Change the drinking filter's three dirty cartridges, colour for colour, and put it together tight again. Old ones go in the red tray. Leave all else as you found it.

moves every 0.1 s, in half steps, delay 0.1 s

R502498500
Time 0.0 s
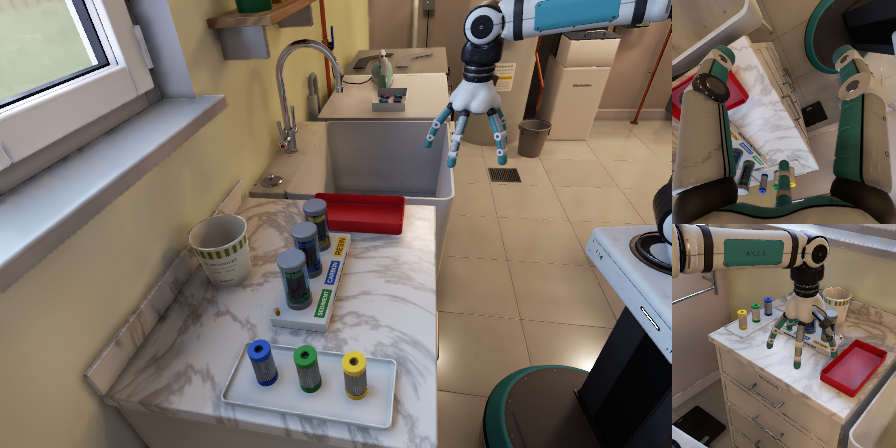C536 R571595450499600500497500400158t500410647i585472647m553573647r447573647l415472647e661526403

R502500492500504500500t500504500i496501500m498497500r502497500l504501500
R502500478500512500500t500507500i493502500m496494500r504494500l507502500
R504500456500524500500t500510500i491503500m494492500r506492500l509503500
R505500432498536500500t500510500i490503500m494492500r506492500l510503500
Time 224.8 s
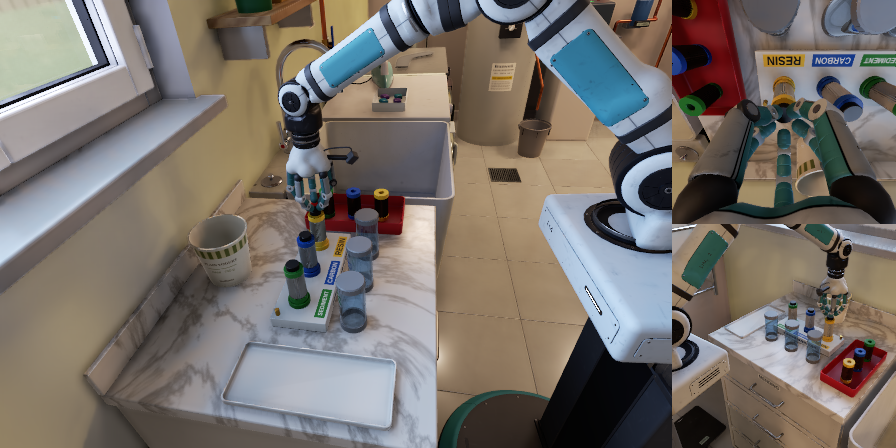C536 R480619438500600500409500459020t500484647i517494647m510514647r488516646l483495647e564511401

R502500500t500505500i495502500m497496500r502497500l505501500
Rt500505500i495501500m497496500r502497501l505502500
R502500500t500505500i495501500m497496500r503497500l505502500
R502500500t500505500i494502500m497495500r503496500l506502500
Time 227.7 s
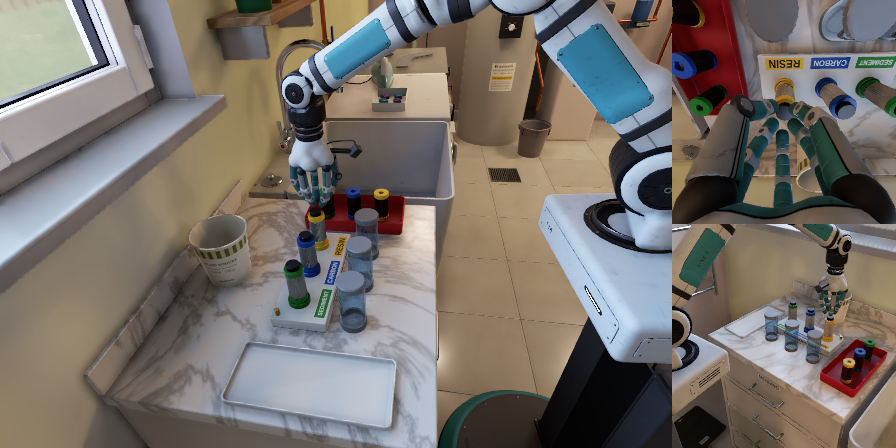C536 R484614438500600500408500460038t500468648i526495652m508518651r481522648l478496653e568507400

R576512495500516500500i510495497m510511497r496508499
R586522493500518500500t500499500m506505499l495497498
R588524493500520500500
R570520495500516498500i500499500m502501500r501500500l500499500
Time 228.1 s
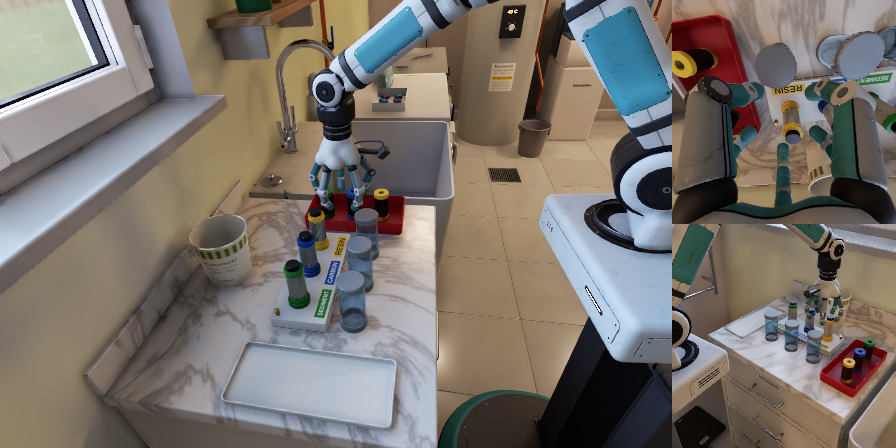C536 R500615437499600500404500472080t500450646i547487647m525538646r470539646l454487647e578500398

R546514498500510498500i499499500l501499500
R524506498m501500500
Rt500501501m501500500
R502498500m501500500
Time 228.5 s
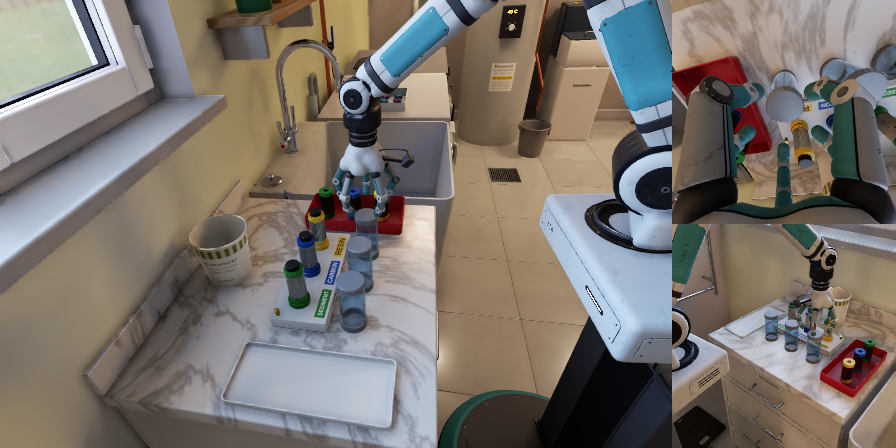C536 R511619436500600500402500480080t500451646i547486647m526539646r471539646l454486647e583497396

Ri499500500m502500500r501500500l501499500
R502500500t500502500i498500500m500498500r501499500l502500500
R502510500t500505500i495501500m498496500r503496500l505501500
R500522500t500506500i495501500m497496500r503496500
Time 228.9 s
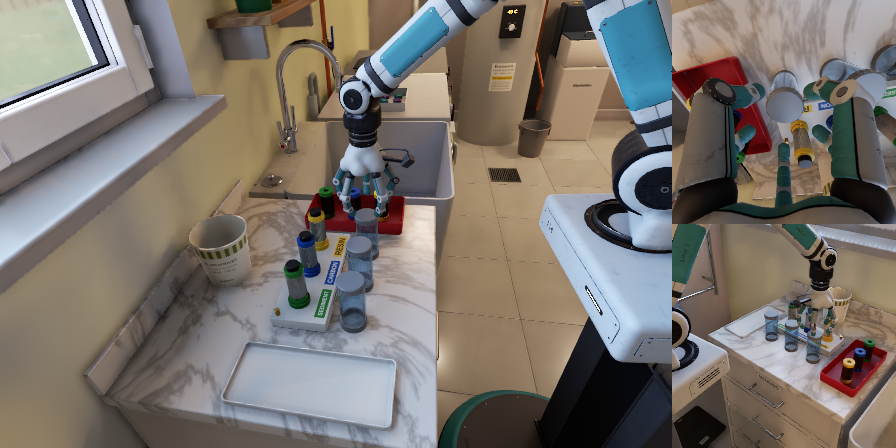C536 R511619436500600500402500480079t500452647i546485647m528538646r472539646l455485647e583497396

R500536500t500506500i495502500m497496500r503496500l505501500
R502542500t500506500i495502500m497496500r503496500l505501500
R504534500t500506500i495502500m497496500r503496500l505502500
R502522500t500506500i494502500m497496500r503496500l505502500
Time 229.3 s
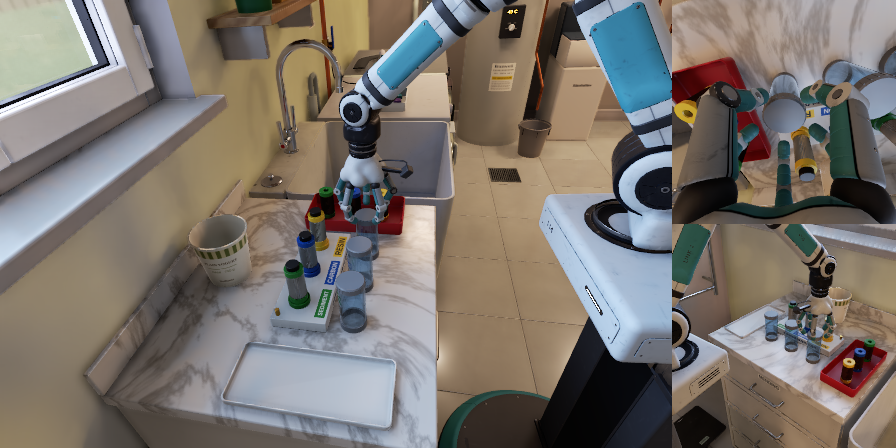C536 R510627436501600500402501480065t500460647i540487647m524533646r475534646l461487647e579500399

R502510500t500506500i494502500m497496500r503496500l505502500
Rt500506500i494502500m497496500r503496500l505502500
Rt500501500i494502500m497496500r503496500l505502500
Ri499500499m501500500r503496500l505502500
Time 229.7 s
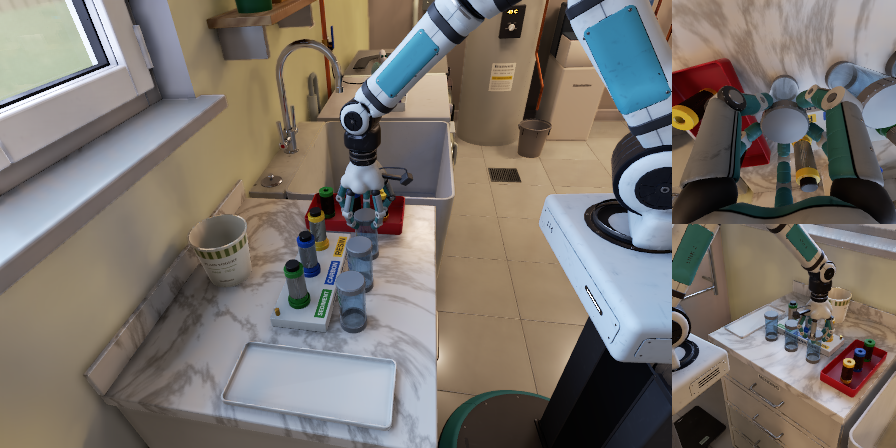C536 R510630436500600500402500480056t500466647i535489647m521530647r478530646l466489647e578500399

R502500500t500502499i497500499m499499500r501500500l501500500
Rt500516494i480506492m489484493r510486493l517505493
Rt500528487i464512480m478470481r520473482l532510481
Rt500535479i455515468m473462469r526464470l542514469
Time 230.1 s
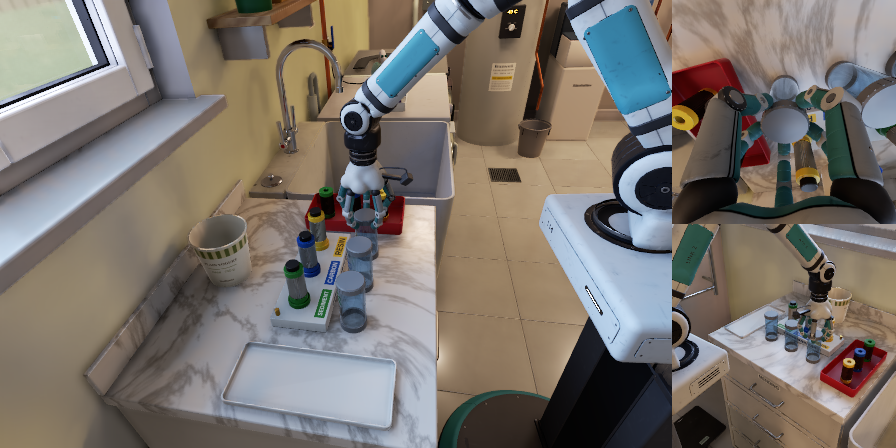C536 R510630436500600500402500480053t500467647i533489647m521529647r480528647l468490647e578500399

Rt500533480i456514469r526465471l541513470
Rl541513471
Rt500532481l540512472
hold
R502496500498498500500
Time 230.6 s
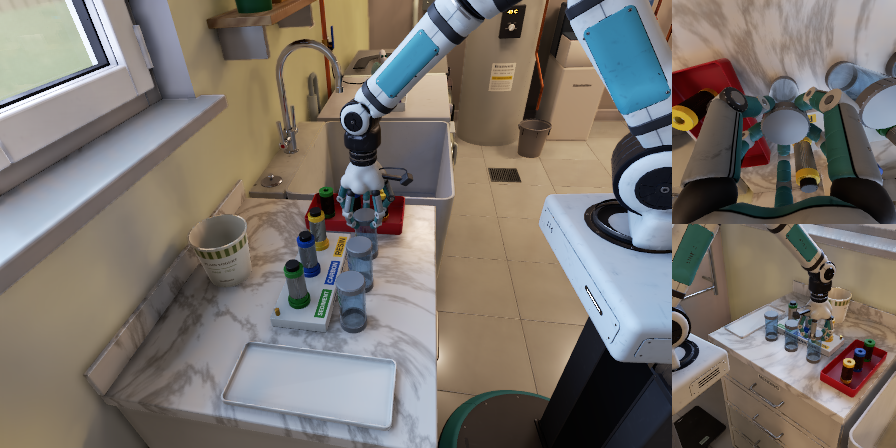C536 R510630436500600500402500480050t500469646i532490646m520529646r480527646l470491645e578500399

R502484500498492500500
R502468500500480502500
R502440500500452502500
R504418500500424500500
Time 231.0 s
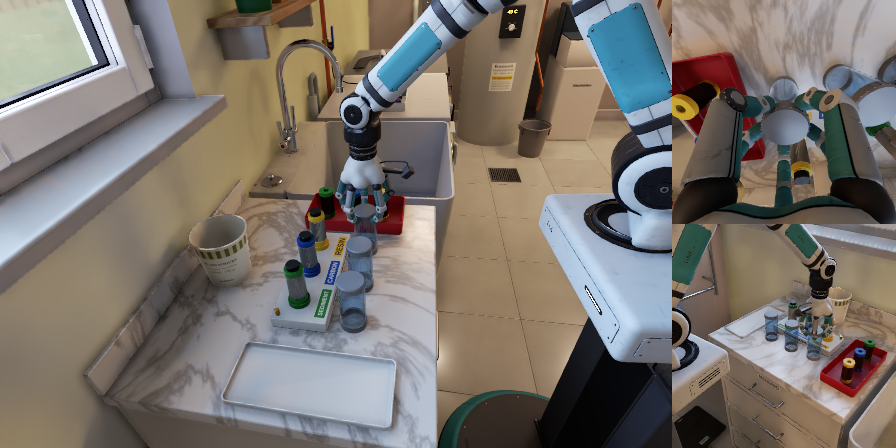C536 R510625436500600500405500468050t500469646i532490646m520529646r480527646l470491645e580499398

R504404500500408500500
R500398500500400500500
R496398500500400500500
R490404500500402500500i457514469m475461469
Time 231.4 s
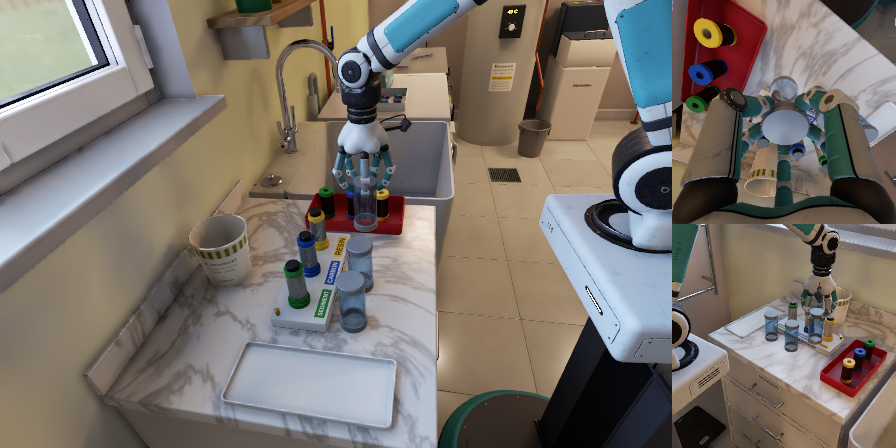C536 R510604436500600500449500414050t500469646i532490646m520529646r480527646l470491645e589494394

R472416502500406500500
R452430504500410500500
R432454507500410500500
R420478509500410500500
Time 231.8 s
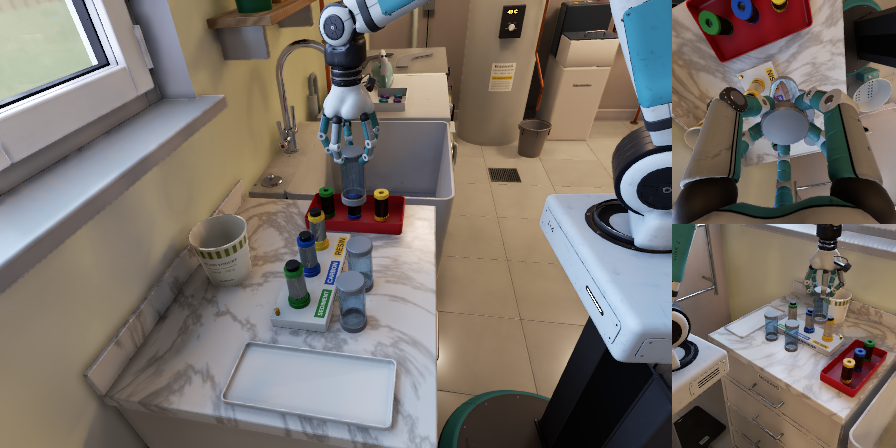C536 R502587436500600500518500402050t500469646i532490646m520529646r480527646l470491645e590493392

R418504509500412500500
R424522507500416502500
R442524504500434502500
R464516502500456502500
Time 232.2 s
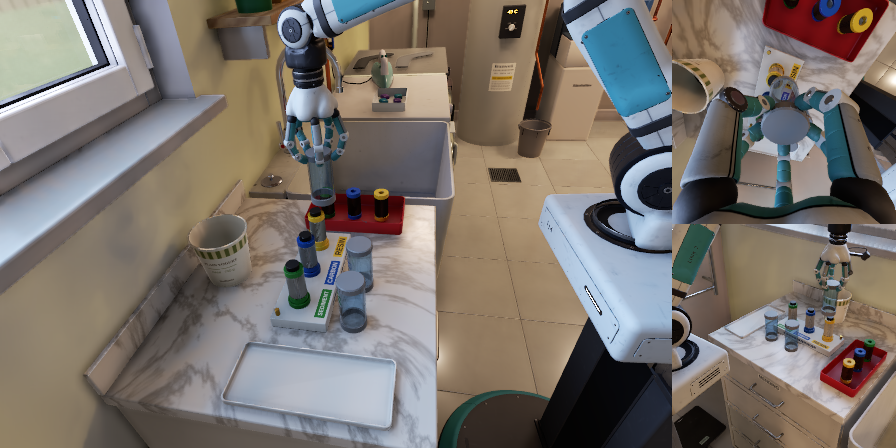C536 R484589438501600500574499432050t500469646i532490646m520529646r480527646l470491645e576501397

R484506502500476502500
hold
hold
hold
